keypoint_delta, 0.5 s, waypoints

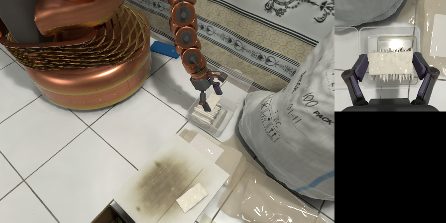R 183 736 545, 47 83 -31, -55 0 -83, 85. Camera 847, 0 83 56, 100 0 0

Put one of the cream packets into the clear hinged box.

R521524488494500492505500508
